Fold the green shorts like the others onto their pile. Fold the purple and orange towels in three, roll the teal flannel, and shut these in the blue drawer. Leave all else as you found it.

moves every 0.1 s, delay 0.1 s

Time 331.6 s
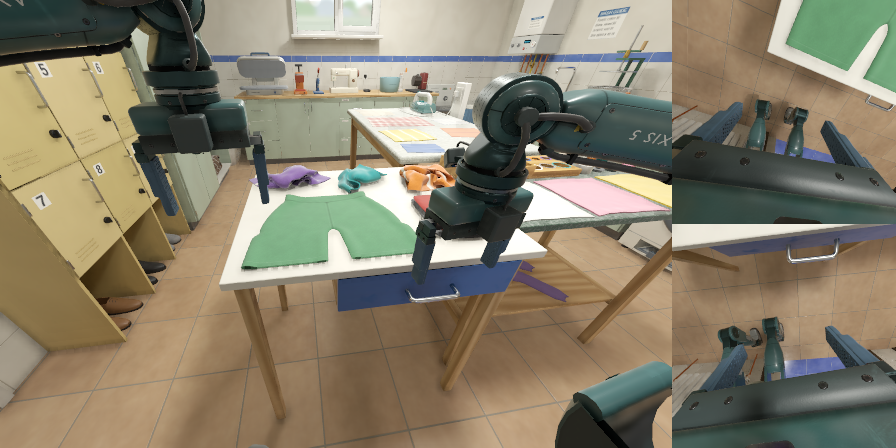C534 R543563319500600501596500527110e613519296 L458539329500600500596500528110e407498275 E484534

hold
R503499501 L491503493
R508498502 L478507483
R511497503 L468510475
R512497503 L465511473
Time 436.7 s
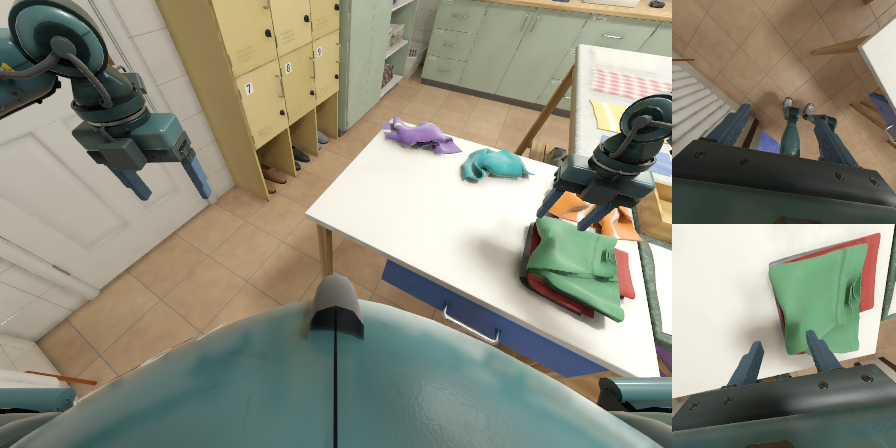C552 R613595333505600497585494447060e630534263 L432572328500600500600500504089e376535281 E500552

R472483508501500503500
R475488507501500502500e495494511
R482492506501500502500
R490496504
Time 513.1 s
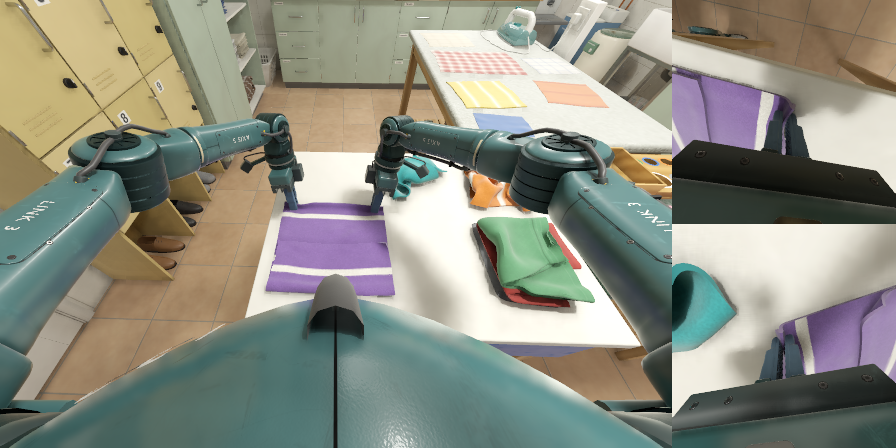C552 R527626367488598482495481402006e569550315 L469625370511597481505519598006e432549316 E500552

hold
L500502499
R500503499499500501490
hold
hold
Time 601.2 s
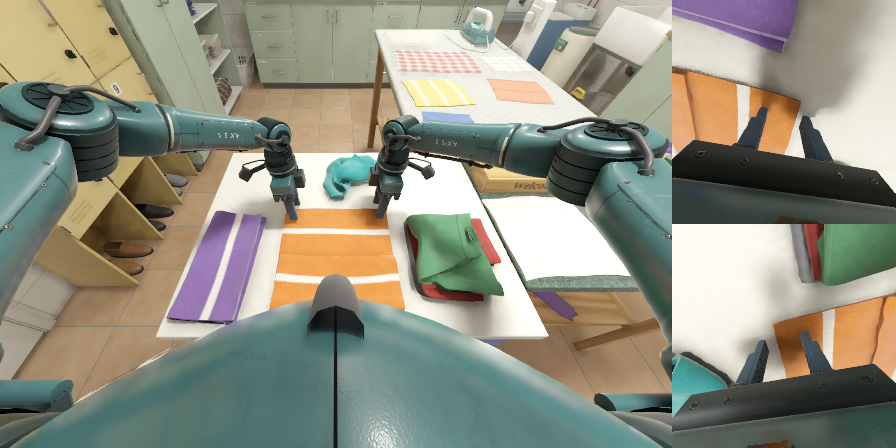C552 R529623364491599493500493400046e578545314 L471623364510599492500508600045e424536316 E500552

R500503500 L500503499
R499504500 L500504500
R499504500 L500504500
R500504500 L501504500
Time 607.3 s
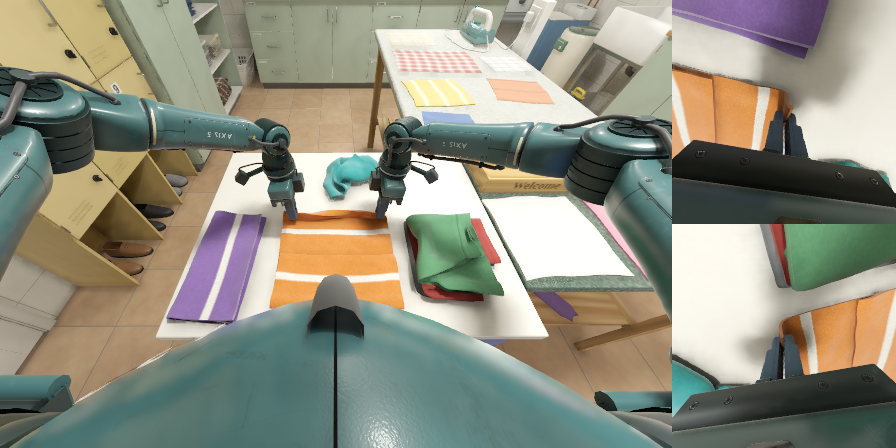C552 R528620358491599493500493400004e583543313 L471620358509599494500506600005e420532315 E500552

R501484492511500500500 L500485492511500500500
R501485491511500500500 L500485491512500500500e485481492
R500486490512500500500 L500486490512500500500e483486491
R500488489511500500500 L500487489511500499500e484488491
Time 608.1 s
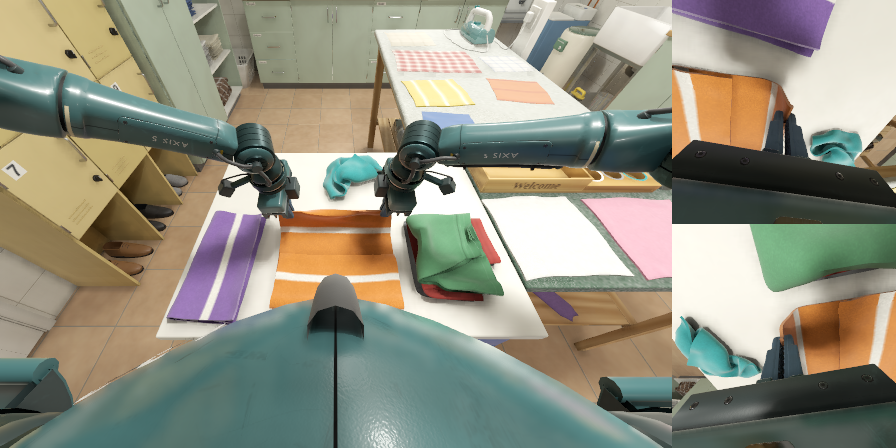C552 R528609350491597522500522403004e596533307 L471609350509597523500477597004e408518308 E500552

hold
hold
hold
hold
B499500500
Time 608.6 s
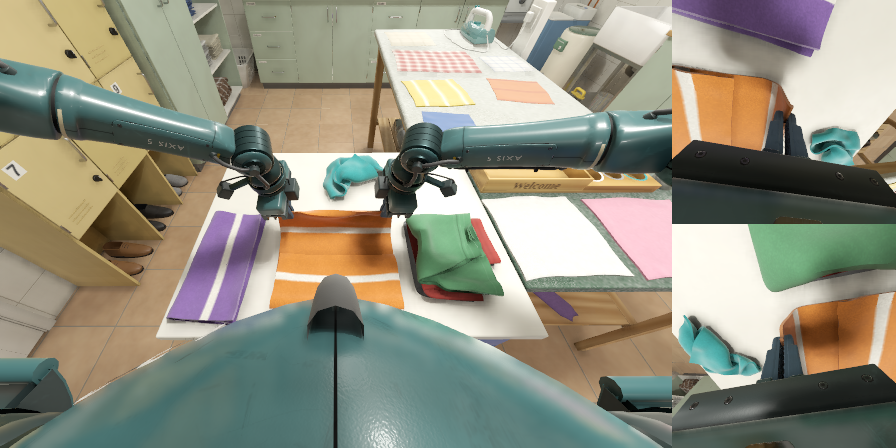C552 R528609349491597524500524403004e597533306 L471609350510597524500475597004e407518308 E500552

L500500500 B491500500
B476500500
B459500500
B448500500
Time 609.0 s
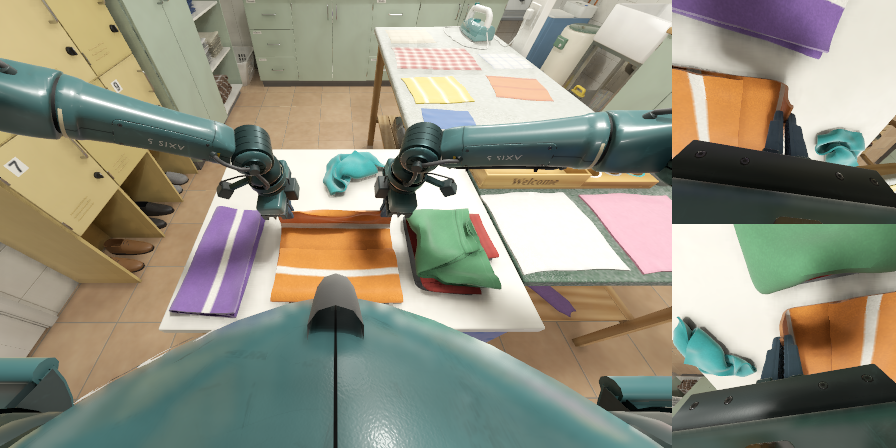C552 R528609349491597523500523403004e597533307 L471609349510597524500476597004e407518309 E500552

B446500500
B451500500
B463500499
B480500499
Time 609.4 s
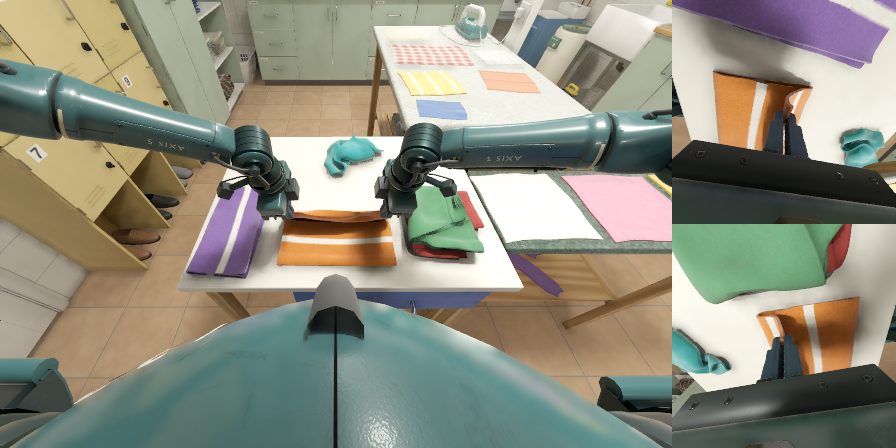C552 R528609350491597524500524403004e597533309 L471609350510596525500475597004e407518310 E500552

hold
hold
hold
hold
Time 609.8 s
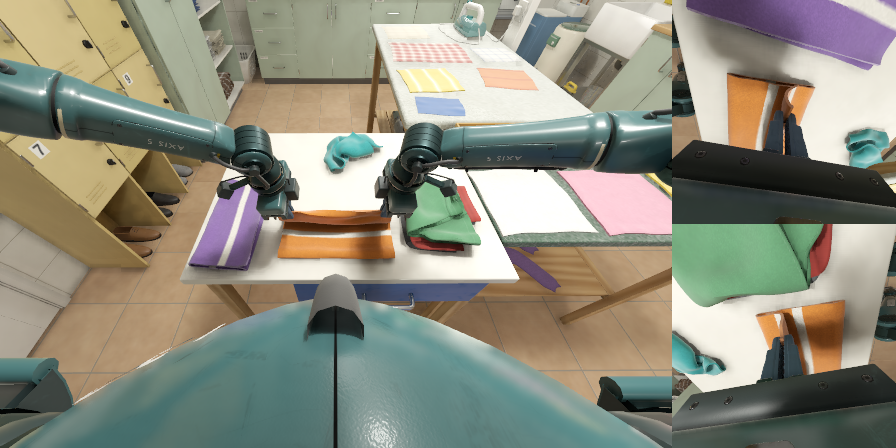C552 R528609349491597523500524403004e597533306 L471609349510597524500476597004e407518307 E500552

hold
hold
hold
R500500498502500500500 L500500498502500500500
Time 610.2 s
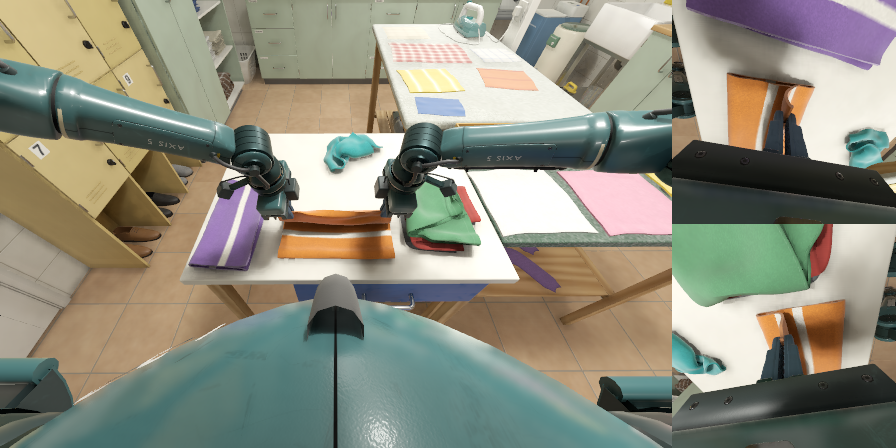C552 R528609349491597524500524403004e597533306 L471609350510597524500476597004e407518308 E500552

R500501496505500500500 L499501495504500500500e494505498
R500502493508500499500 L499502493507500501500e490510497
R500504492510500499500 L499504492510499501500
R501505491511501499500 L499505490512499501500
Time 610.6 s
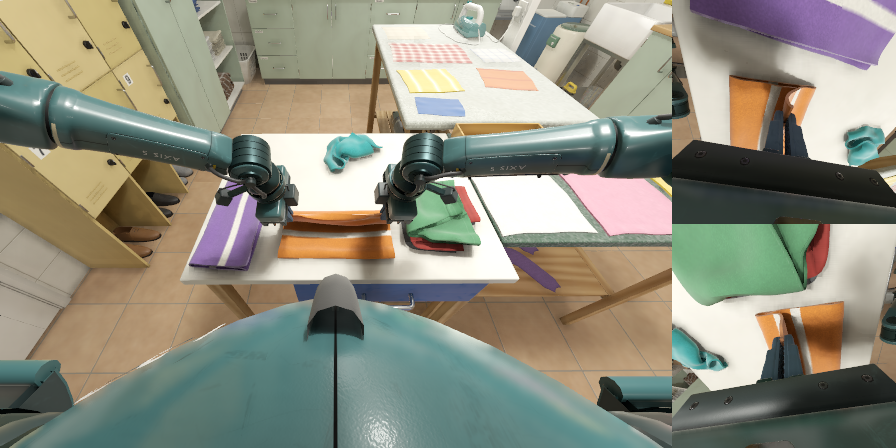C552 R528610347491595531501531405004e598533306 L471610347509595531501469595004e405520307 E500552

R502507490512501499500 L499506489513499500500
R501508489513500499500 L499507489513499500500
R500508490514500499500 L499508490513500501500
R501509490514500500500 L500509490513500501500
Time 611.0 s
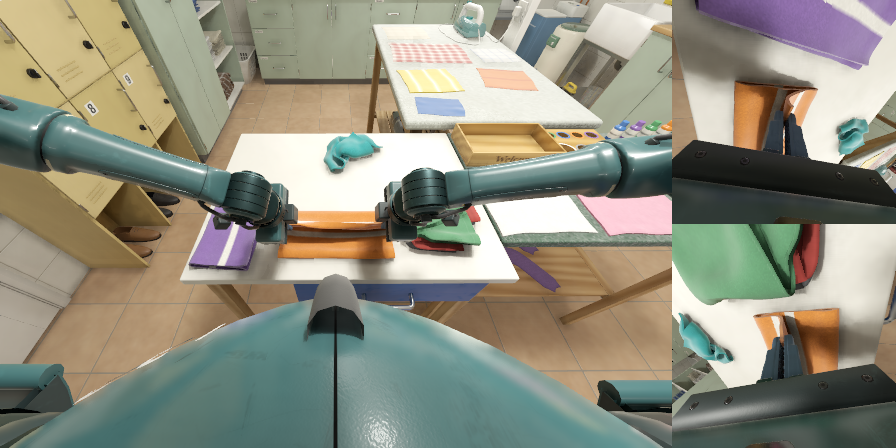C552 R528612343492588547500547412004e600536304 L471612343508588547500452588004e403524307 E500552

R501511491513500500500 L500510491513500500500
R501512492512500500500 L500511492512500500500
R500511493511500500500 L500511493511500500500
R500509494509500500500e491503505 L500509494509500500500
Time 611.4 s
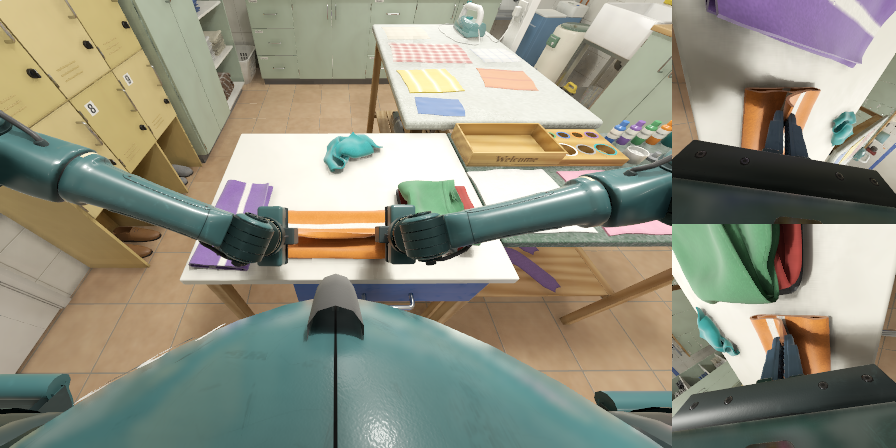C552 R528616339492578562500562422004e601543303 L471616339508578562500438578004e403532307 E500552

R500507496507500499500e488492510 L500507496507500500500
R500503499504500499500e489492508 L499503498
Re496497503
hold
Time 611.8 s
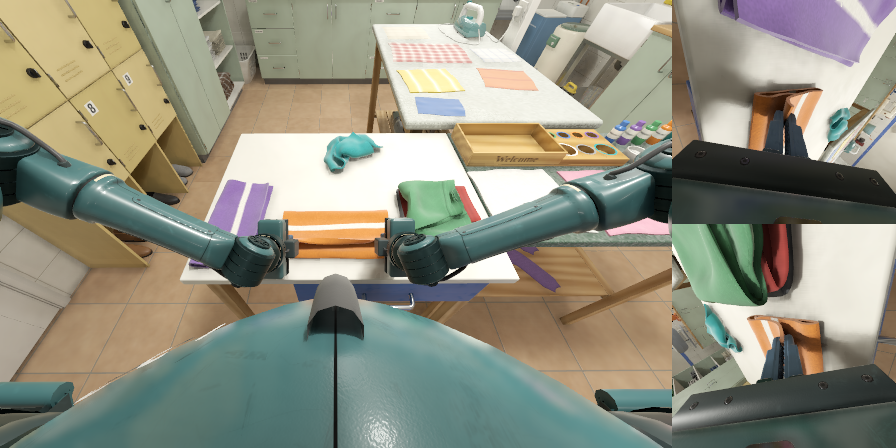C552 R528619337492573568500568427004e598543305 L471619337508573568500432573004e404538308 E500552

hold
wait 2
R501499501 L500500501
hold
hold
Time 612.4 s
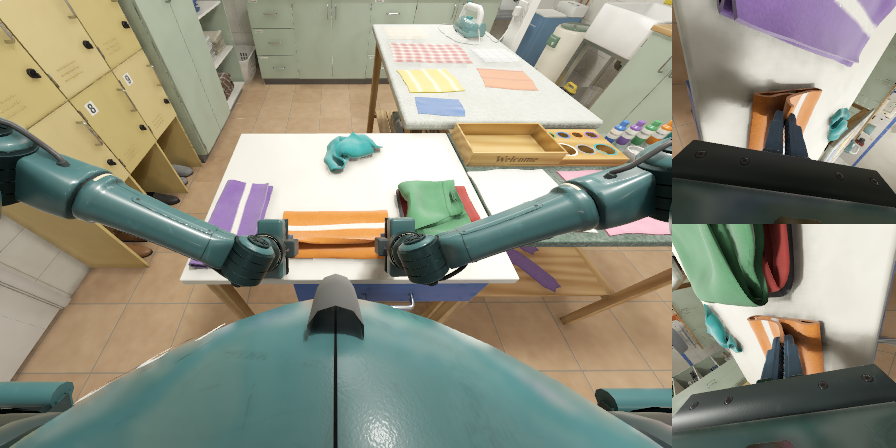C552 R528619338492573568500568427004e597542306 L471619338508573568500432573004e403538308 E500552

hold
R500500498 L499500500500499500500
R500501496499500500500 L499501501499499500500
R500501495498501500500
R500501496498501500500 L499500502499500500500
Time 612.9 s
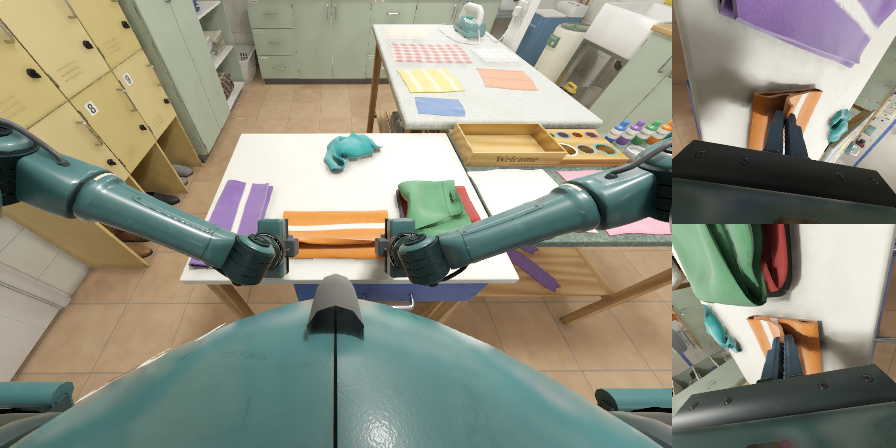C552 R528619337492574567500567426004e598542306 L470619338508574567500433574004e403538308 E500552

L500500501499500500500
hold
hold
hold
R500499500499500500526 L500499500499500500525
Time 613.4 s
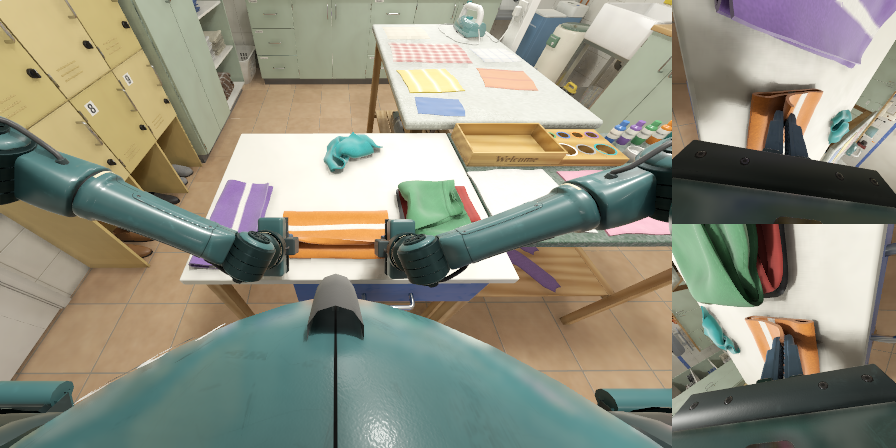C552 R528619336492575566500566425004e597542306 L470619338508575566500434575004e403537308 E500552

R501497500498499500500 L500497500
R500496500498499501500 L500496500499500500500e500492501
R500496500 L500496499499500500500
R499498500499500500500 L500498500499500500500
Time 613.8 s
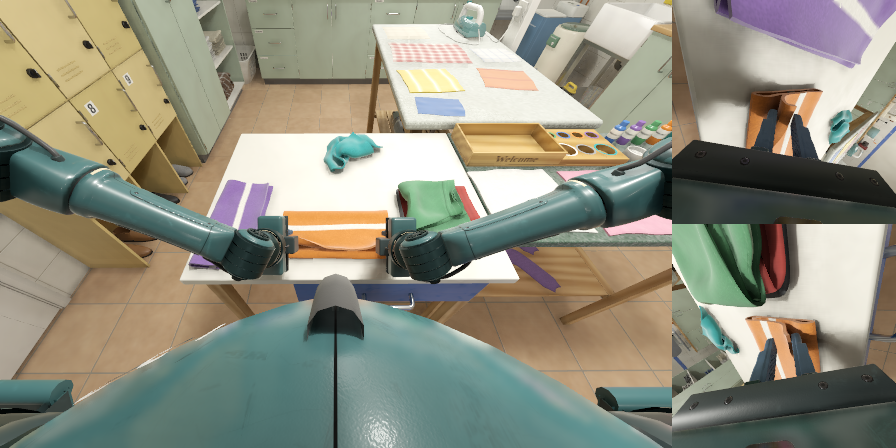C552 R528618336492576565500565424027e599541305 L470618338508576565500435576025e403536308 E500552

R500499500
L500500500
hold
hold
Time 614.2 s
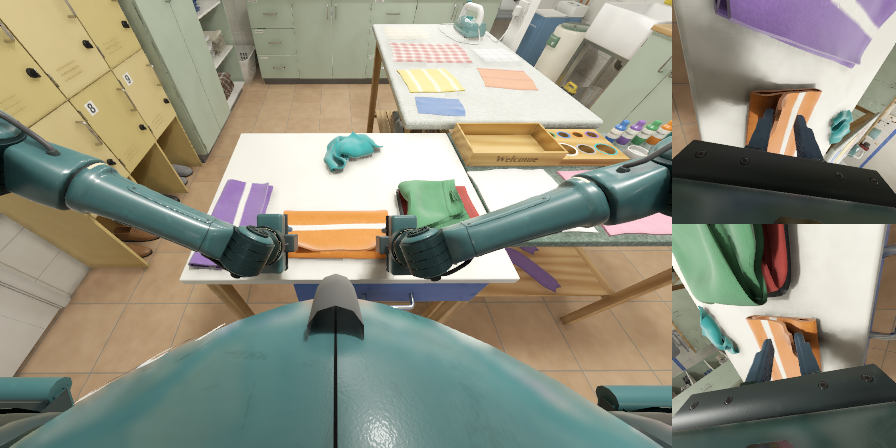C552 R528617336492576564500564423030e599540305 L470617338508576564500435576029e403534308 E500552

hold
R499500493499500500500 L500500493499500500500
R499500486497500500500 L500500484497500500500
R500499479496500500500e499498500 L500499475495500500500
R500497477494500500500 L500497472494500500500
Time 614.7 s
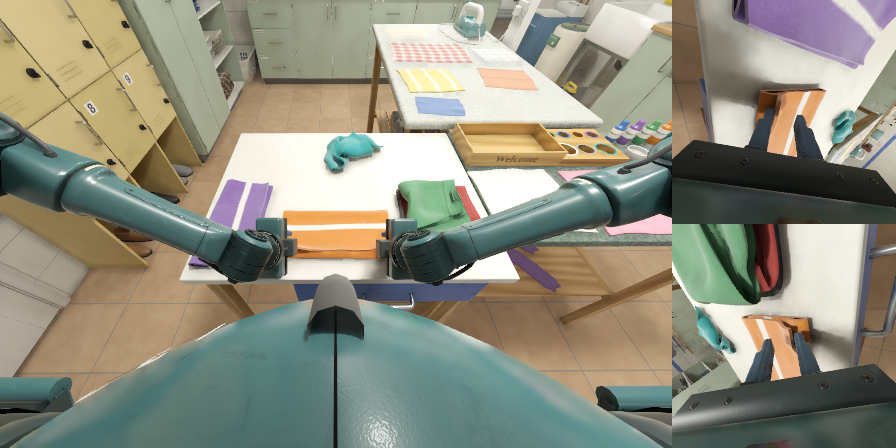C552 R528617332492578562500562422030e599541305 L470617334508578562500437578029e403535308 E500552

R500495480492500500500 L500494475492500500500
R501491486490500500500 L499491483490500500500
R504483491487500501500 L496484490487501500500
R507476493485500501500 L493477493485501500500e486467488
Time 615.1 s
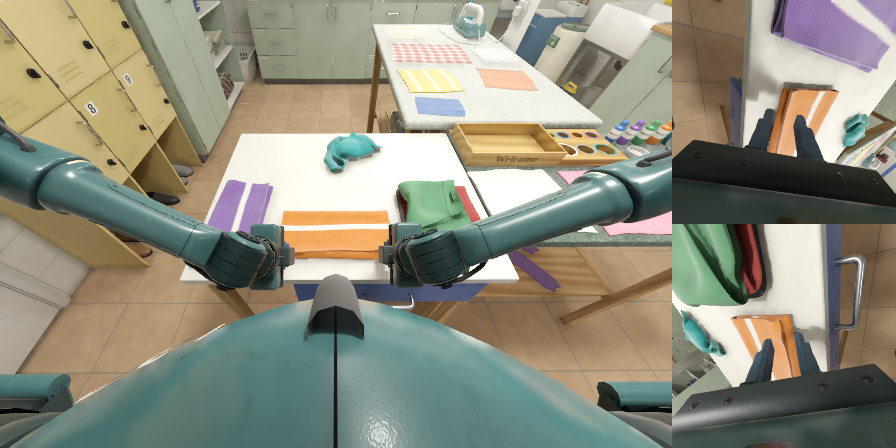C552 R528615325491585552500552415030e600538304 L470615325508585552500448585029e401532306 E500552

R509471494485500501500 L491471494485501499500e483464483
R510470495485499501500 L490470496486500499500e482468481
R511470498487500501500 L489471499487500499500e484473481
R511471501488500501500 L488472501488500500500
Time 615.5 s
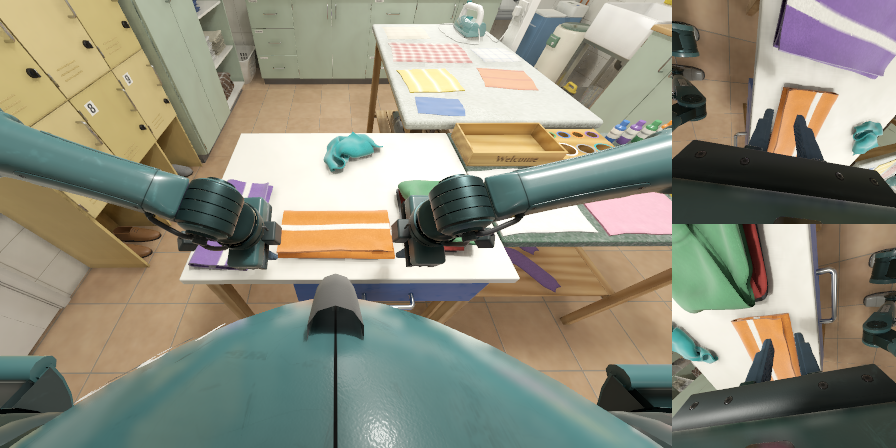C552 R532602323490594533500533406030e607526299 L466602323510594534500466594029e395519300 E500552

R512472504489500500500 L487472504489500500500
R513472506489500500500e509484487 L486473506490500500500
R513473508490500500500e507487489 L487475508490500500500
R512476508492500500500e504490492 L488477508491500501500
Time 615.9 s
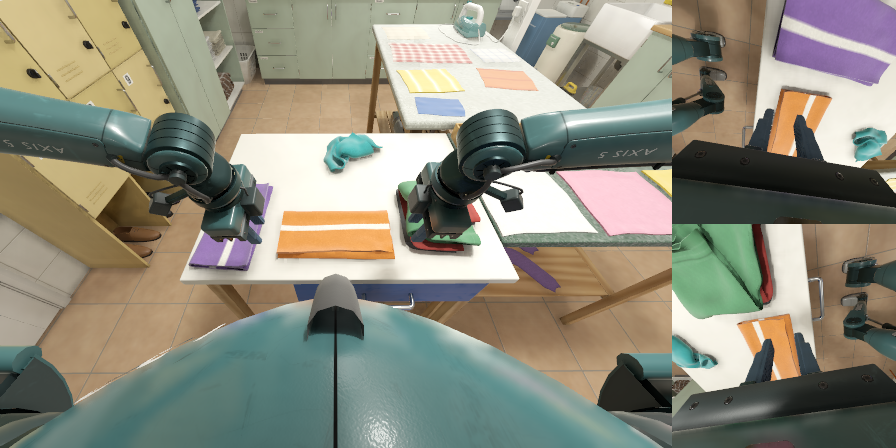C552 R538591325490598519500519402030e611519293 L461591325510598519500481598029e389512293 E500552

R510482507493500500500 L490481507493500500500
R507486506495500500500 L492487506495500500500
R504493503 L495493503
hold
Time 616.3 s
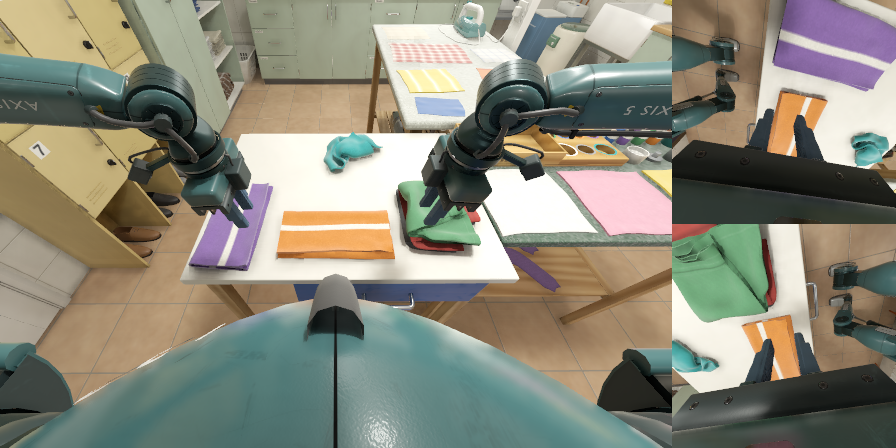C552 R541584328490599510500510401030e613516290 L457584328510599510500490599029e387510289 E500552

L500500500
hold
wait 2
B504500500
B516500500
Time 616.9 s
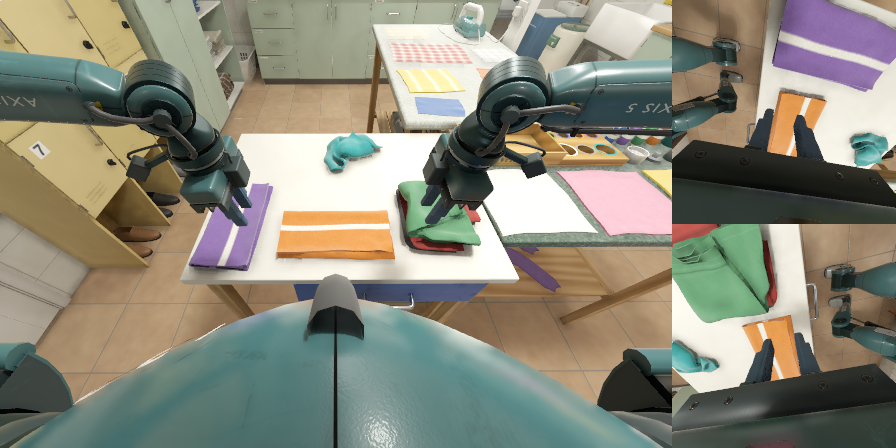C552 R542584328490599510500510401030e613516290 L457584328510599510500490599029e387510289 E500552

R500500501 B532500500
B546500500
B554500500
B557499500
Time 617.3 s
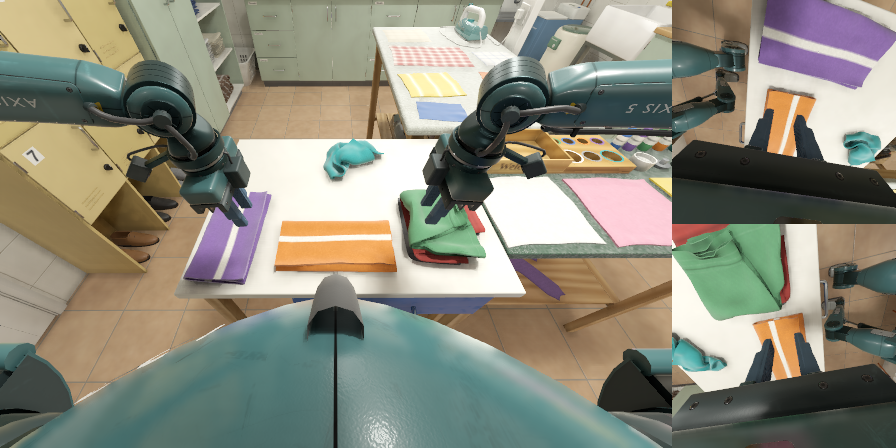C552 R542584328490599510500510401030e613516290 L457584328510599510500490599029e387510290 E500552

B553499500
B543500500
B529500500
R499499498500500500500
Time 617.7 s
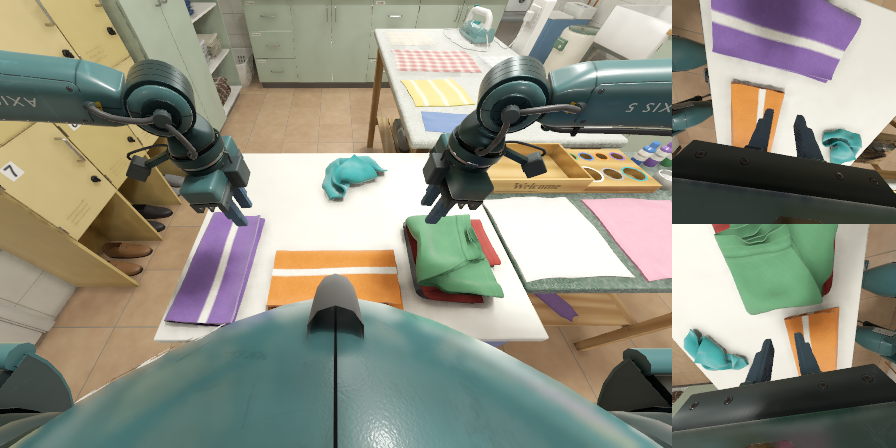C552 R542584327490599510500510400030e613516289 L457584327510599510500490600029e387510288 E500552

hold
hold
hold
hold
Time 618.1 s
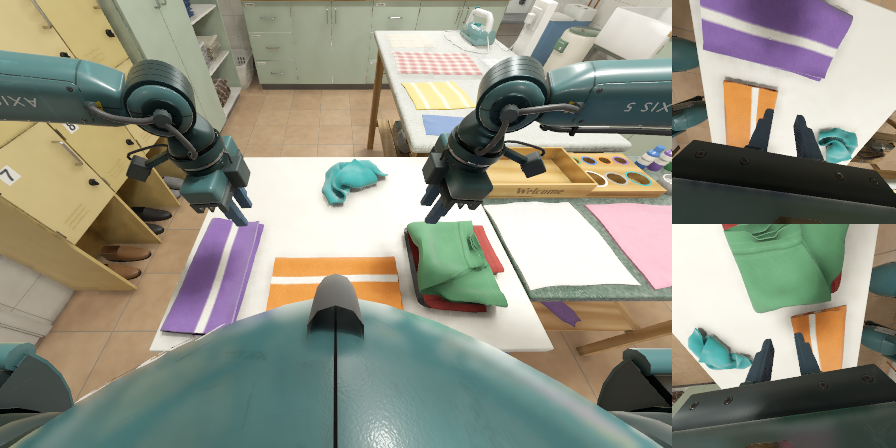C552 R542584328490599510500510400030e613516291 L457584328510599510500490599029e387510290 E500552

hold
hold
R500500503501502500516
R500500508501505500500
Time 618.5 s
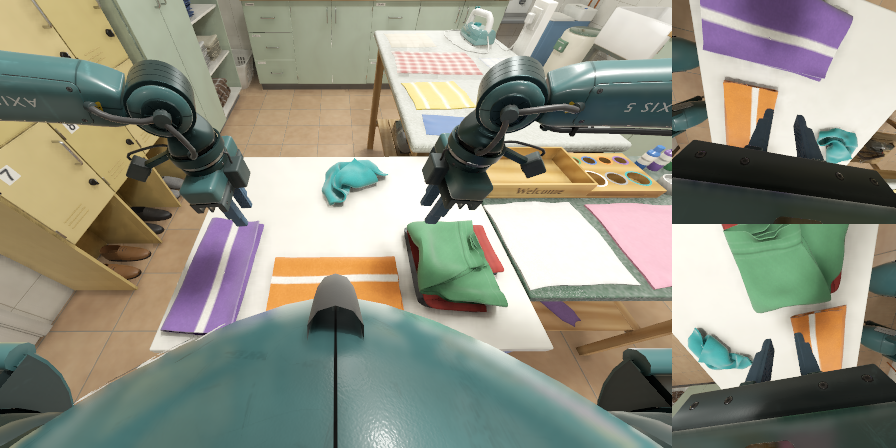C552 R542584328490599510500510400030e613516290 L457584328510599510500490599029e387510289 E500552

R499501512501509501500
R499501516502511501500
R500501519503513501500
R499501520503515501500
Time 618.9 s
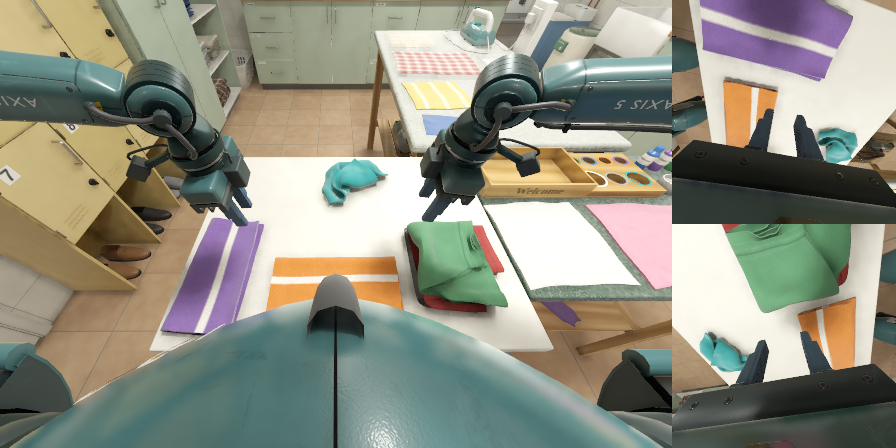C552 R541584332490599513489512401046e612516292 L457584328510599510500490599029e387510289 E500552

R499502521503515502500
R499502521503515502500
R499503521503515501500
R499503521503515501500
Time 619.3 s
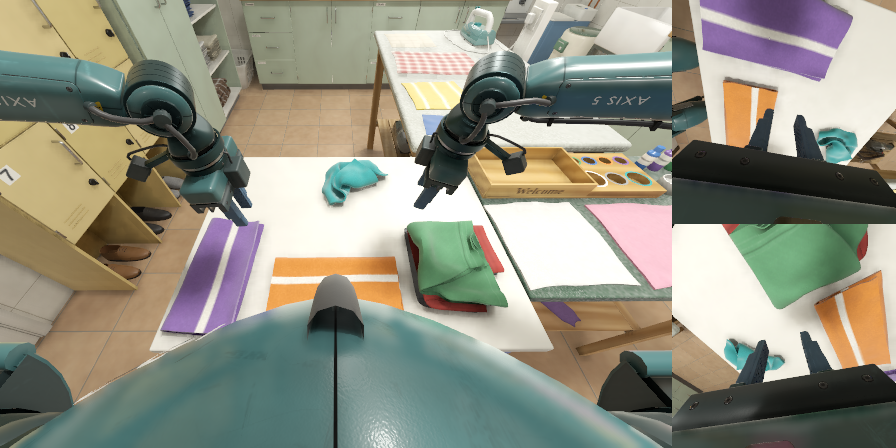C552 R541585341491598518468515406046e609516294 L457584328510599510500490599029e387510289 E500552

R499504521503515501500
R500504520503515502500
R499504520503515502500e491498507
R499504520504515501500
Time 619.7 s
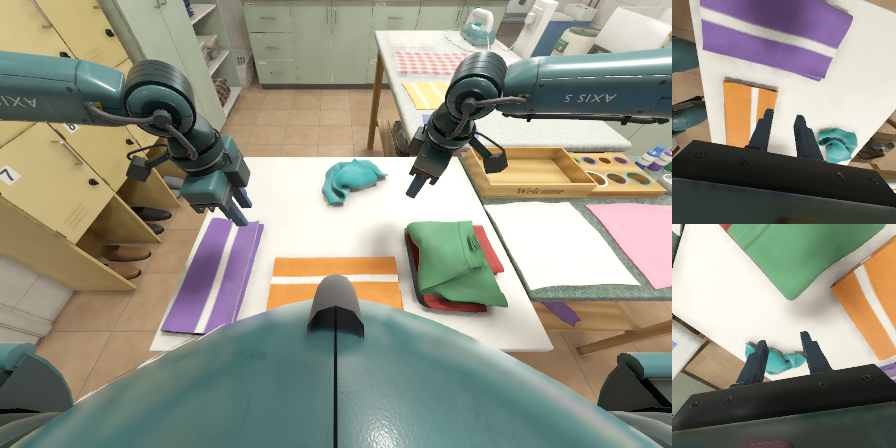C552 R541586350494597524448517416046e605517298 L457584328510599510500490599029e387510289 E500552

R499504520504515501500
R499505520503515501500
R500505520503515501500
R499506519503515501500
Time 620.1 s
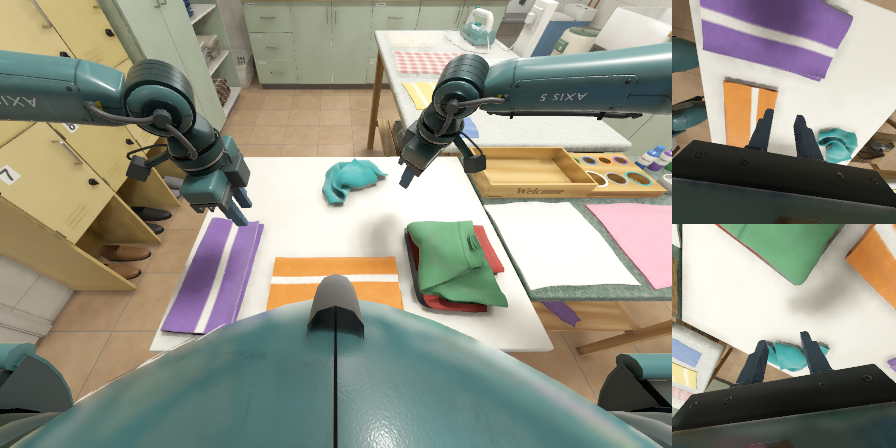C552 R541588358498596529431520430046e601517302 L457584328510599510500490599029e387510289 E500552

R499506519503515502500
R499506519503515502500
R499505519503515501500
R499505519503515501500
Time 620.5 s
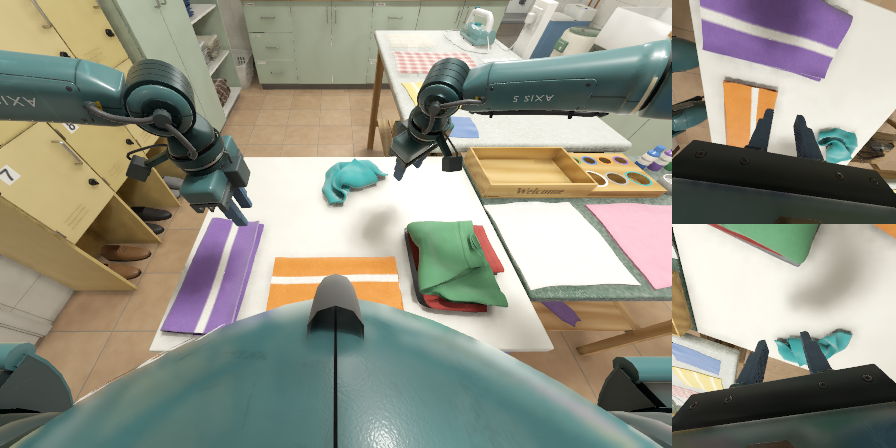C552 R540591366503595532417520448046e596518305 L457584328510599510500490599029e387510289 E500552

R499507519504515502500
R499507519505514503500
R499508519505514504500
R498509518505514505500
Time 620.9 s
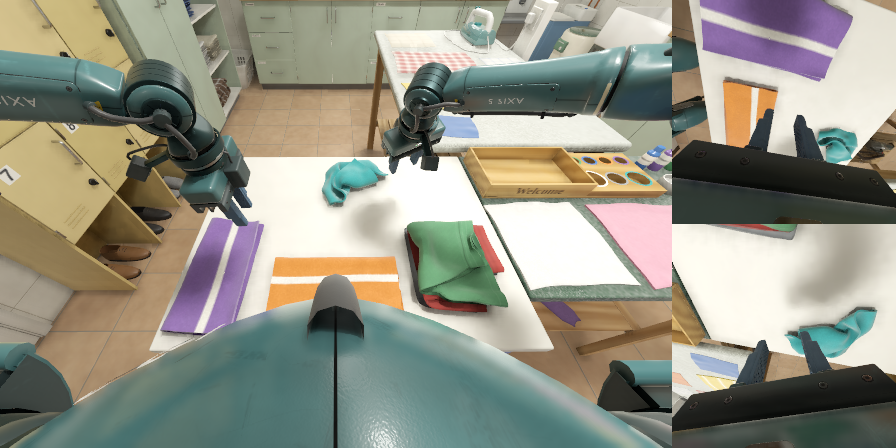C552 R540593374508593536407520468046e590521309 L457584328510599510500490599029e387510289 E500552

R498510519505514505500
R498511519505514504500
R498512519506514504500
R498513518506514504500
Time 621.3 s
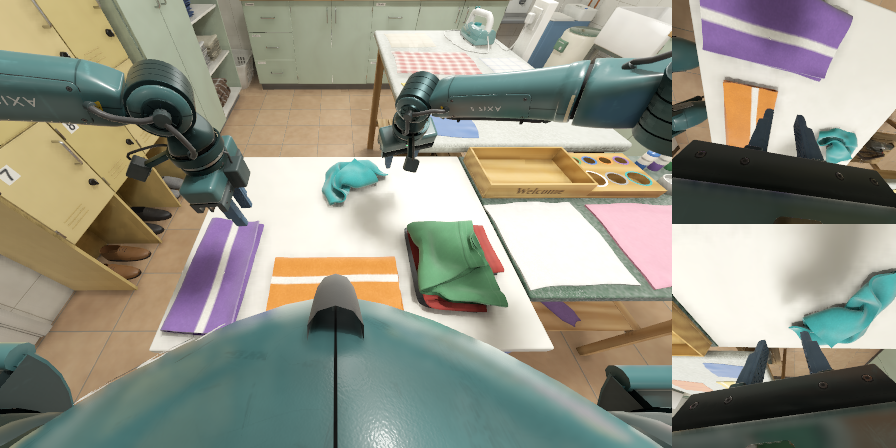C552 R539598382510591541402515489046e586525312 L457584328510599510500490599029e387510289 E500552

R499514518505514504500
R499515518505514504500
R498515518505514504500
R498515517505513504500
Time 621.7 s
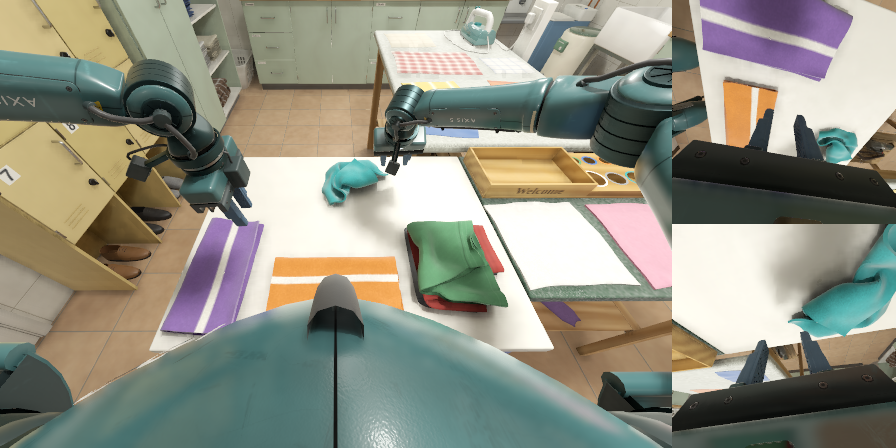C552 R539604390513588545401509510046e580530314 L457584328510599510500490599029e387510289 E500552

R498514516505512504500
R498513514505511504500
R499510511504509503500
R499508508503507502500
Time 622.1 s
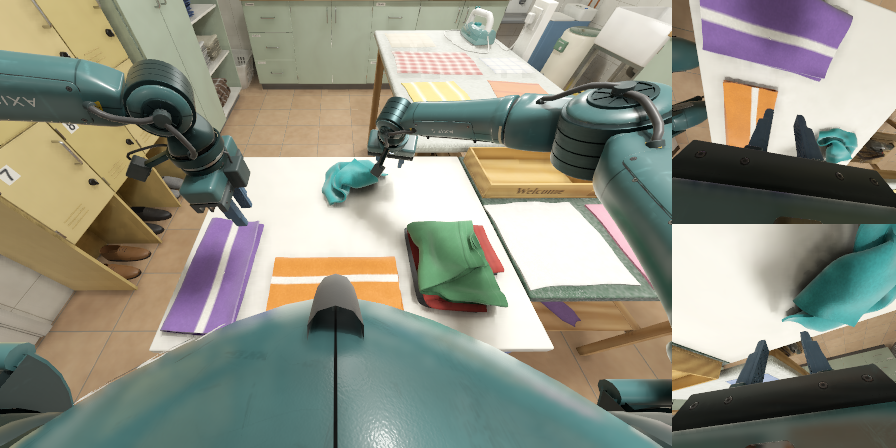C552 R538610396516586548404503528046e573536316 L457584328510599510500490599029e387510289 E500552

hold
hold
hold
hold
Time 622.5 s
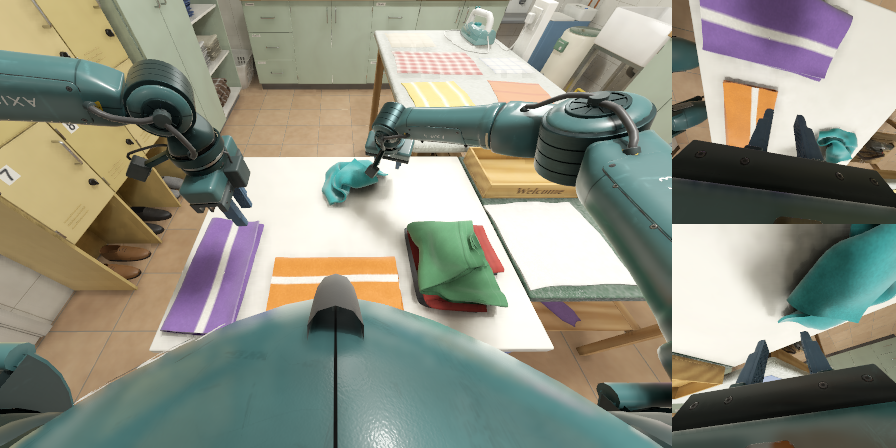C552 R538612399518585549406500534046e571538317 L457584328510599510500490599029e387510289 E500552

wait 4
R501503501500501501500
R501505503
R502509505501501502500
R502511506502501503500
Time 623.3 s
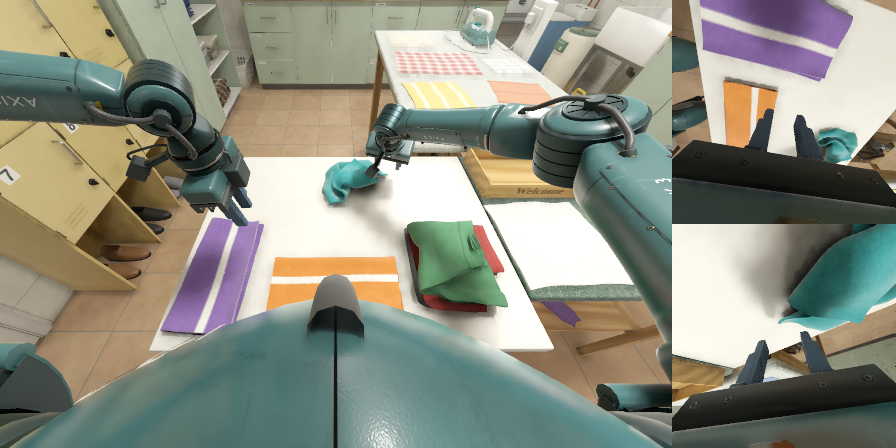C552 R538613399517585549406499535046e570539317 L457584328510599510500490599029e387510289 E500552

R502513507502502504500
R501514506501502504500
R500514505501501503500
R500513503501501502500
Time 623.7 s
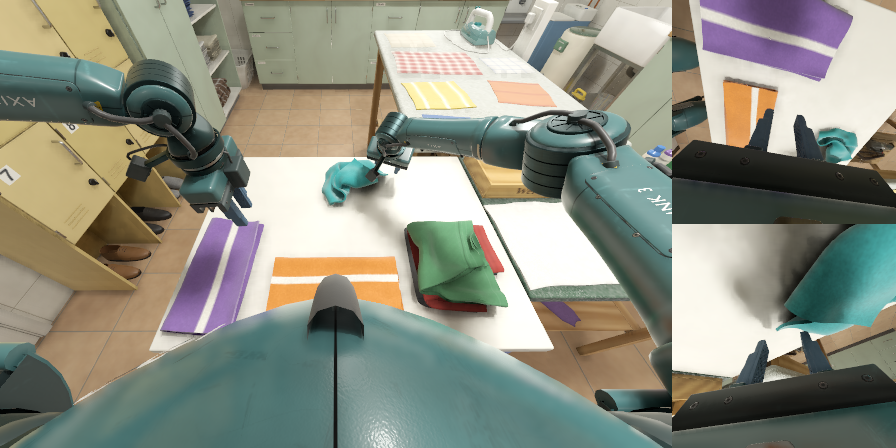C552 R539619402514585550407493537046e569543316 L457584328510599510500490599029e387510289 E500552

R500511502
R500508501
hold
R500501500
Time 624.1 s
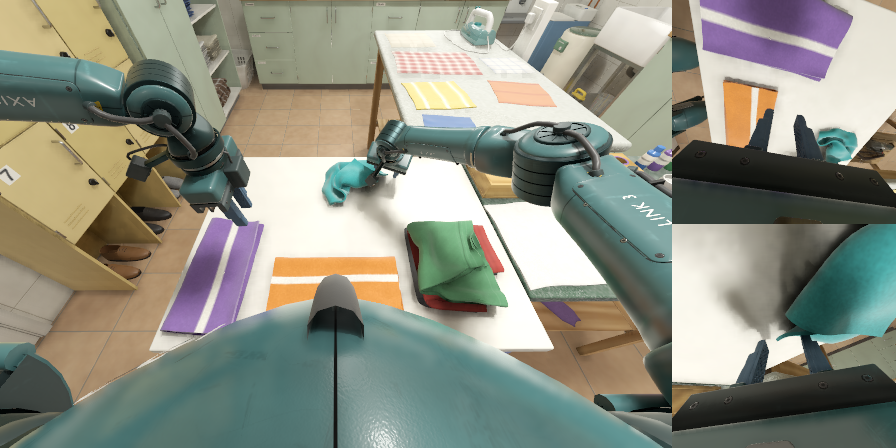C552 R539623403513585551408492538046e568546316 L457584328510599510500490599029e387510289 E500552

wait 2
R500501500
R500503500
R500504500
R500505500500499500500
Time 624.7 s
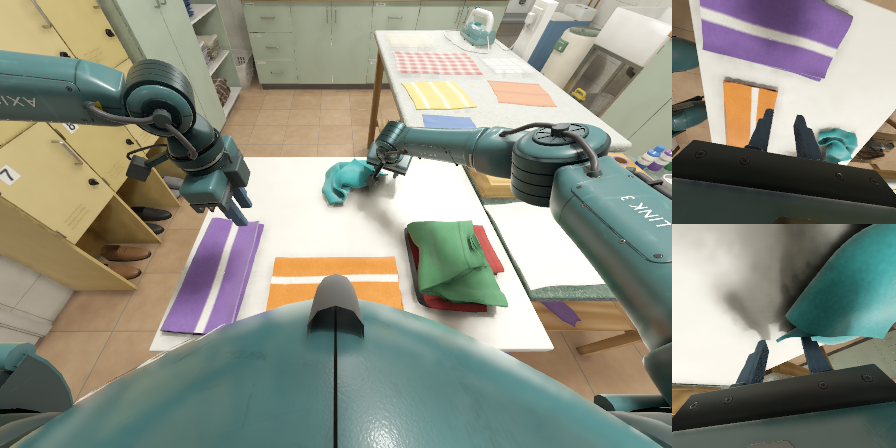C552 R539623403513585551408492538046e567547316 L457584328510599510500490599029e387510289 E500552

R500505500
R501505500
R500504501
R500505500
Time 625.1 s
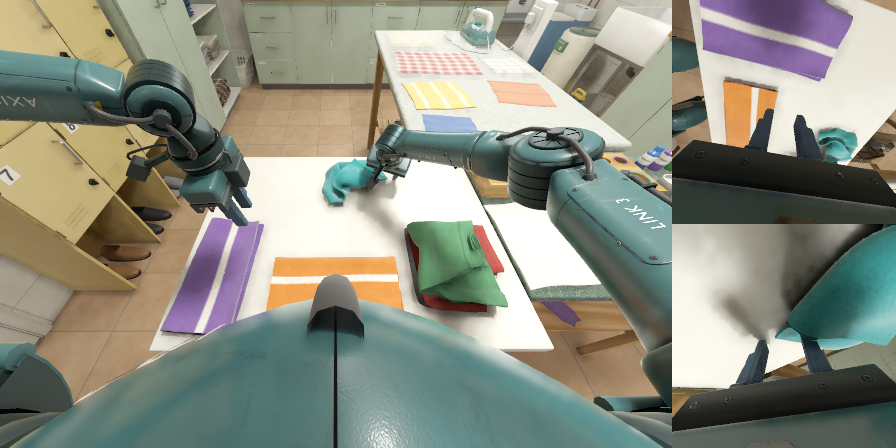C552 R539625403513585551407492537046e567548316 L457584328510599510500490599029e387510289 E500552

R500500500
hold
R500500500
hold
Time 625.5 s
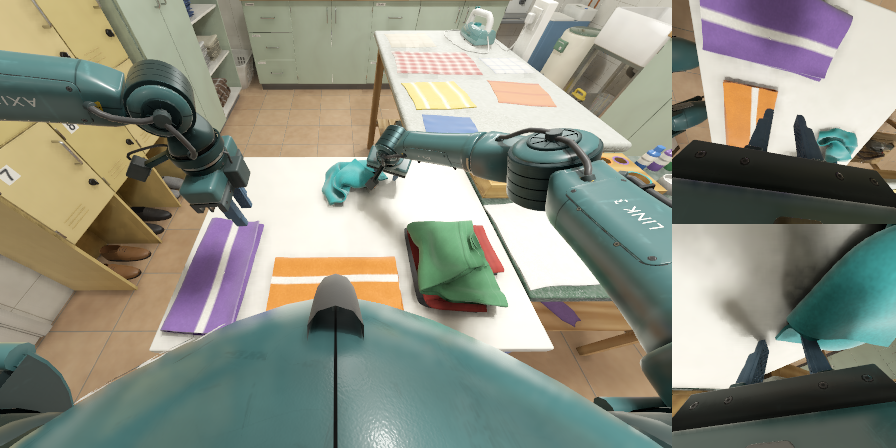C552 R539625403513585551407492537046e567548316 L457584328510599510500490599029e387510289 E500552

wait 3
R500501499
R500502499
R500503500
hold
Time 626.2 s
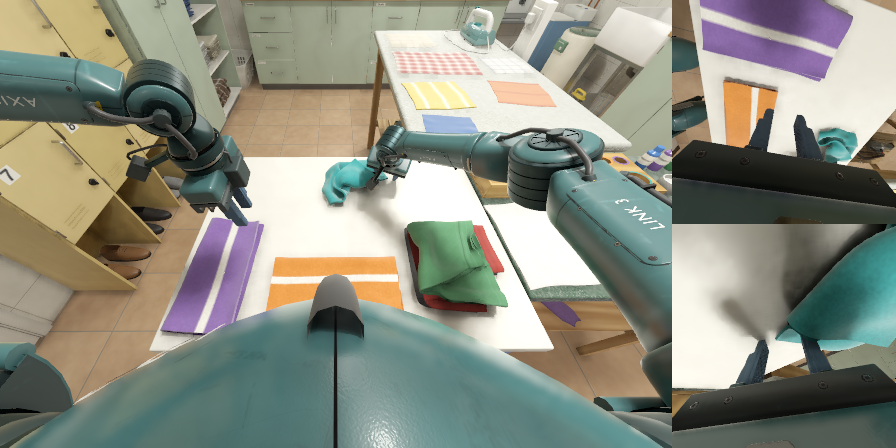C552 R539626403513585551407492537046e567548316 L457584328510599510500490599029e387510289 E500552

hold
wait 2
R498503500500500501485
R495503501500500502500
R493503502
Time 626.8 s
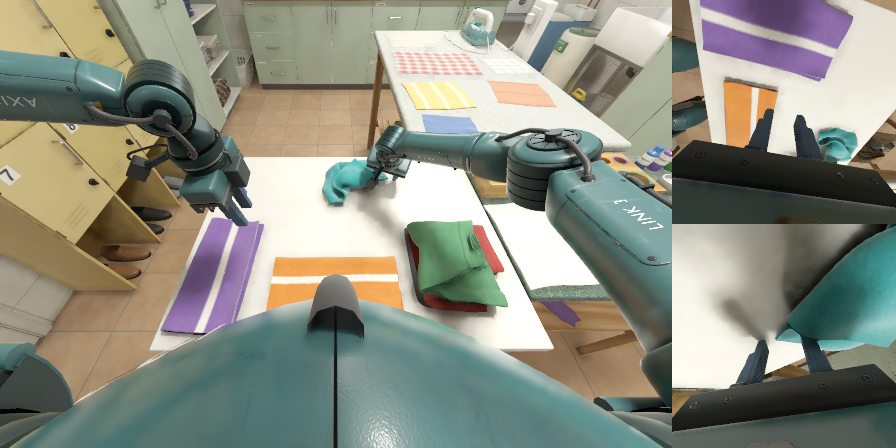C552 R539626403513585551407492537042e567548316 L457584328510599510500490599029e387510289 E500552

R495502502500500502500
hold
hold
hold
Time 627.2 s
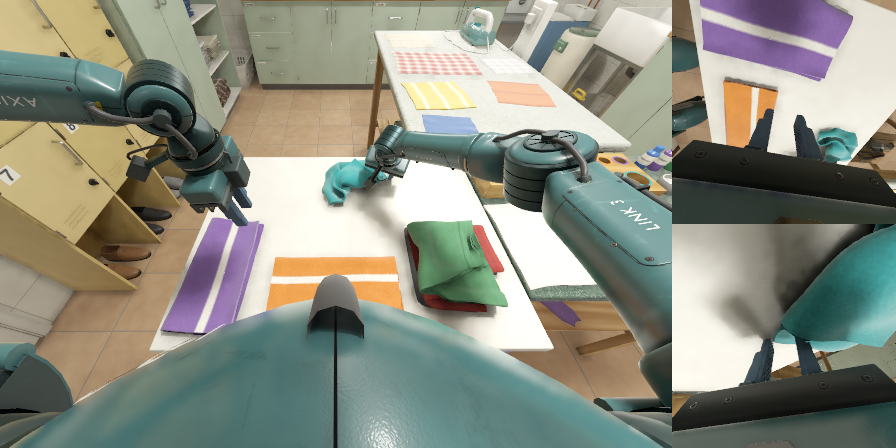C552 R538626403512585551408490537031e566549316 L457584328510599510500490599029e387510289 E500552

hold
R497503501500500501490
R494502502501500503490
R492502503501499504490
R495502502501499503493
hold
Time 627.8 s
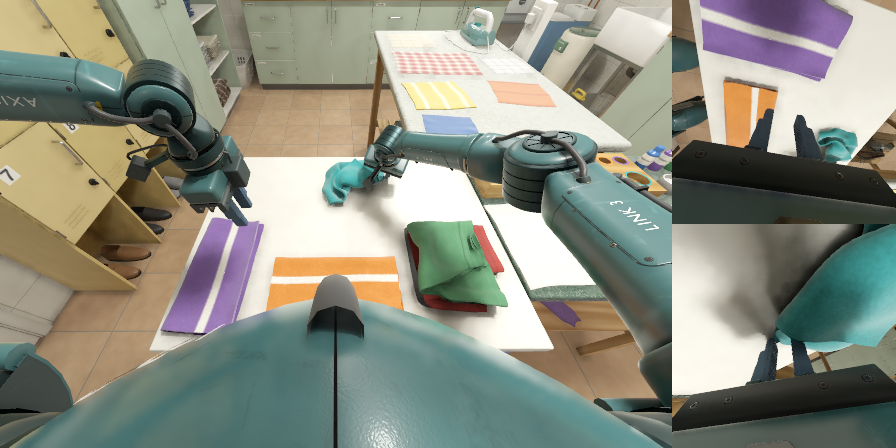C552 R536626404509585552408487537020e566549316 L457584328510599510500490599029e387510289 E500552

hold
hold
R500502500
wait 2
R499502500500500500493
R497502501500500501493
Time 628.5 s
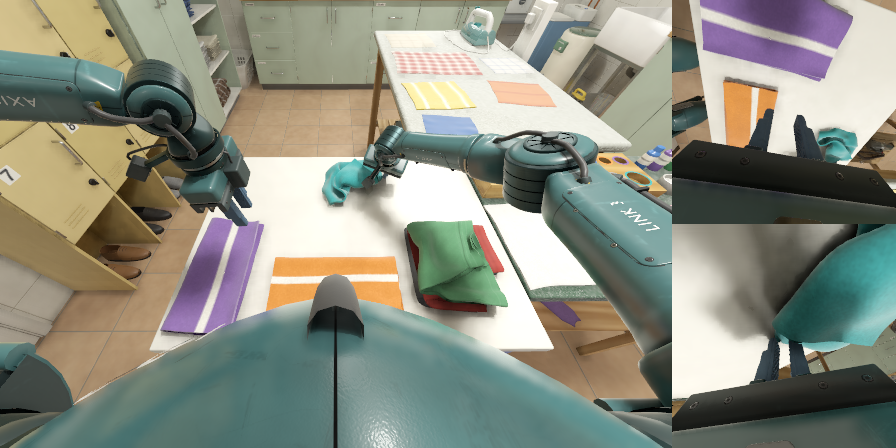C552 R535626404508584553408486536014e566549316 L457584328510599510500490599029e387510289 E500552

R496502502500500502493
R498503501
hold
R499502500500500500500
hold
